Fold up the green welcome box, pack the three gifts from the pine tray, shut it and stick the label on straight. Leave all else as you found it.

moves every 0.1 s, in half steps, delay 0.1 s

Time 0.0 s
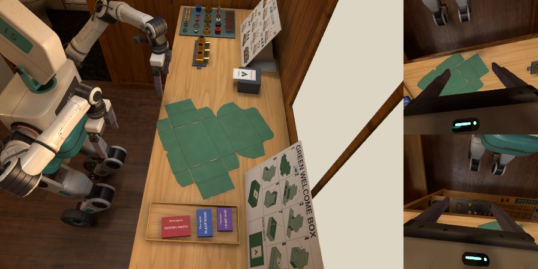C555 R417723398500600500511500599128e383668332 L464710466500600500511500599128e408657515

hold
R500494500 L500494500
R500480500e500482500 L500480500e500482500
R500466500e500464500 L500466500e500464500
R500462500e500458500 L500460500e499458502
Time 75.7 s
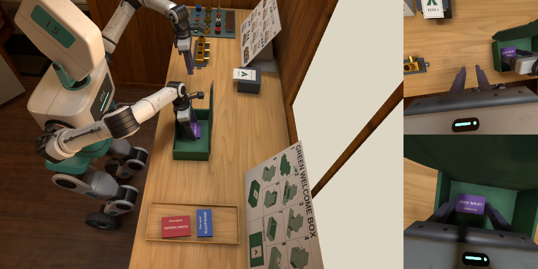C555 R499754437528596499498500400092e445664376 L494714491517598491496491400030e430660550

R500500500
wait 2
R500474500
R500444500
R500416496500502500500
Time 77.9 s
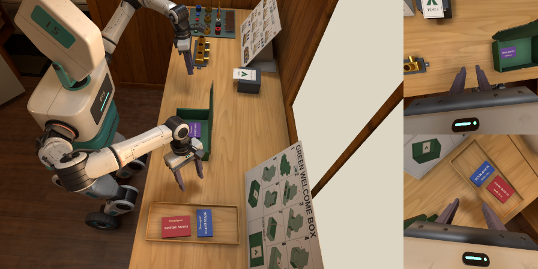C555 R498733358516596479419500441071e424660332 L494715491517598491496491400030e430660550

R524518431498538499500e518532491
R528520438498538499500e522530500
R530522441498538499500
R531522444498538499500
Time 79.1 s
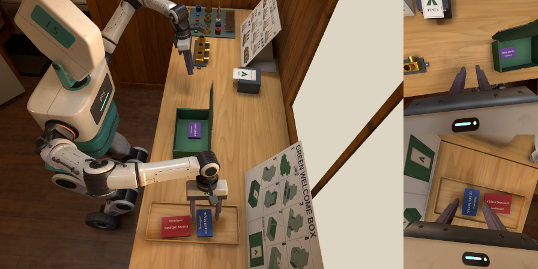C555 R510742331501596472400499496071e436673335 L494714491517598491496491400030e430660550

hold
R501524498
R502546496
R502550496
R501540498
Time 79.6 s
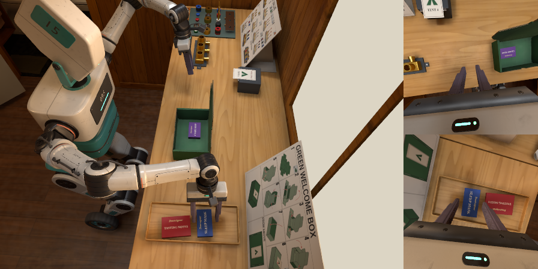C555 R510747330501596472400499496071e436675335 L494715491517598491496491400030e430660550

R500530500
R500520500
R500512500
hold
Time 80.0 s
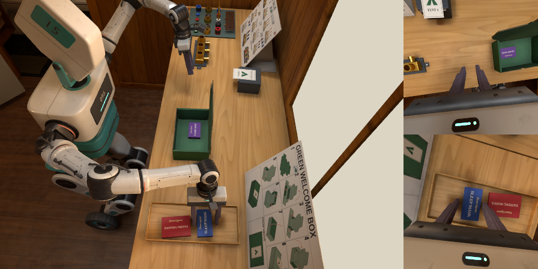C555 R510753330501596472400500496071e437678334 L494715491517598491496491400030e430660550

hold
R500498500501500498460
R500498500501500498460
R500500500500500500460
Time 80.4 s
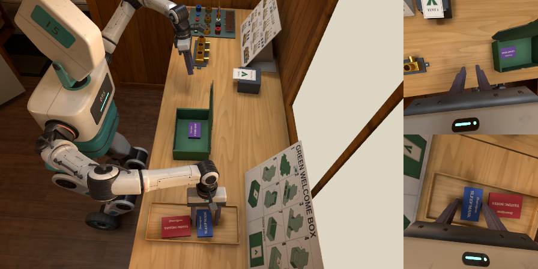C555 R510754330501596472400500496071e436678334 L494715491517598491496491400030e430660550

hold
hold
R500500500500500500490
R500500500500500500490
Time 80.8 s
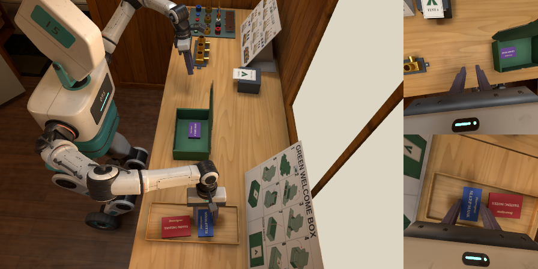C555 R510754330501596473400500496054e436678334 L494715491517598491496491400030e430660550

R500500500500500500490
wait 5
R500474500
R498448504500498500500
R491432518500490500500
R482430531500480500500
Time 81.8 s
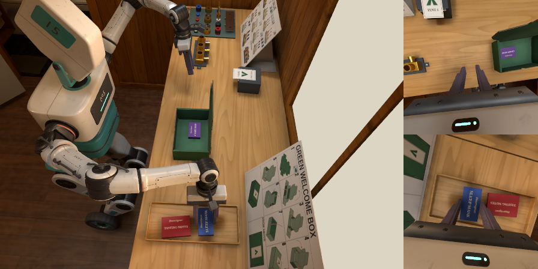C555 R510749330501596473400500495054e436676334 L494715491517598491496491400030e430660550

R475444544500470500500
R472462551499466502500
R471476552499466502500
R472480555502466501500
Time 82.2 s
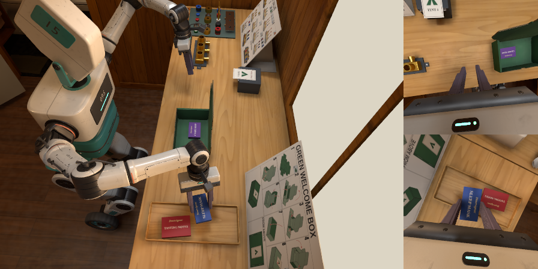C555 R506737338507596473402501478054e430669331 L494714491517598491496491400030e430660550

R473484556502464501500
R474486559501464503500
R478488561501464503500
R482490561502464501500
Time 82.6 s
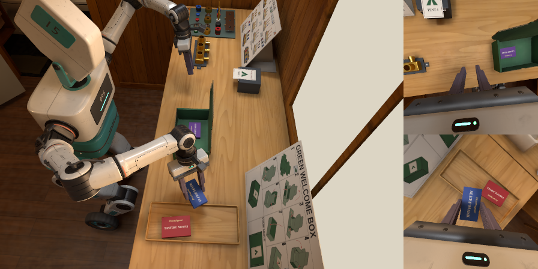C555 R499733352514596476414500450054e425666329 L494714491517598491496491400030e430660550

R488492563502466501500
R491496565500466500500
R497498568500464500500
R500498570502464501500
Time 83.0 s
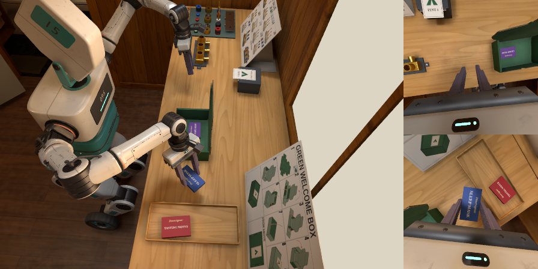C555 R496731366520596480430500428054e425664330 L494715491517598491496491400030e430660550

R502500571502464501500
R503502573500464500500e518492527
R504504574500464500500
R508502576501464498500
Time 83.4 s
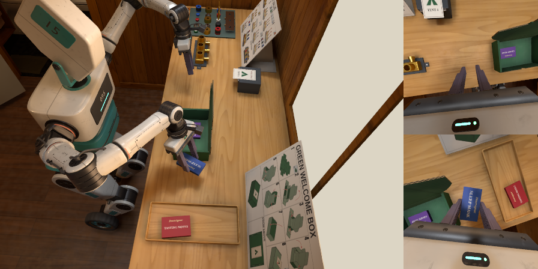C555 R496731381524596486453499412054e429663335 L494714491517598491496491400030e430660550

R508504576503464499500
R508504576502464501500
R507506578500466500500
R504506579501468498500
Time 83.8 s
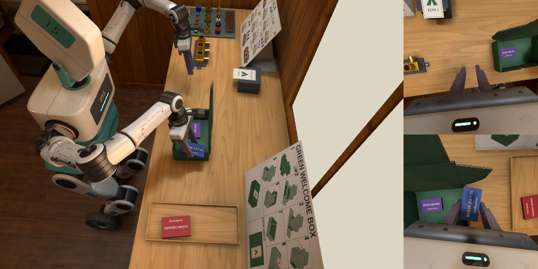C555 R498732398526596494479500402054e435664342 L494714491517598491496491400030e430660550

R500510570501476498500
R498512555500486500500
R500508531502494501500
R499502511
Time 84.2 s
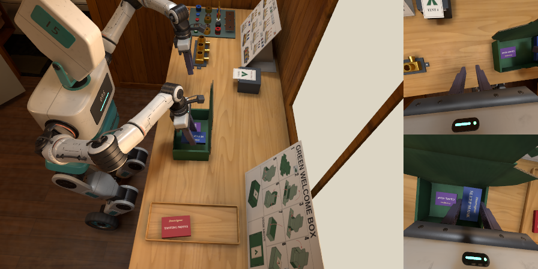C555 R498734412528596498496499400054e440665351 L494714491517598491496491400030e430660550

hold
hold
R500516500
R500536500e504506500
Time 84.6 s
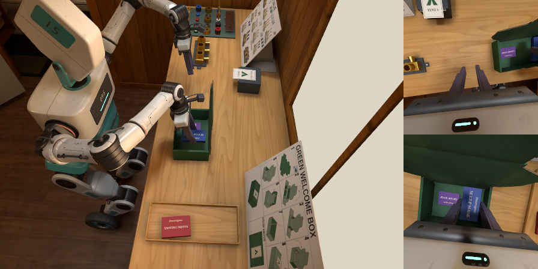C555 R498734415527596500498500400054e440665351 L494714491517598491496491400030e430660550

R501556498
R500564500
R500562500
R500552500
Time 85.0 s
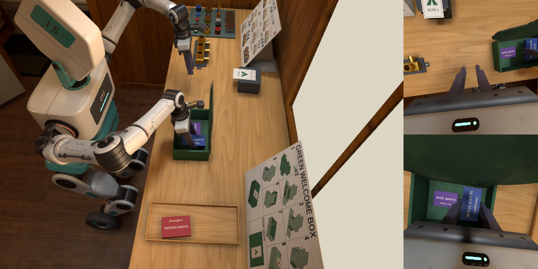C555 R498743414527596499497500400054e442669351 L494714491517598491496491400030e430660550

R498538499
R498524499500498500510
R500512500500498500508
hold
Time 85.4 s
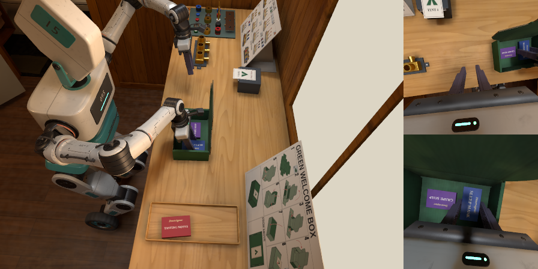C555 R498754414527596500498500400054e444672351 L494715491517598491496491400030e430660550

hold
R500498500
hold
hold
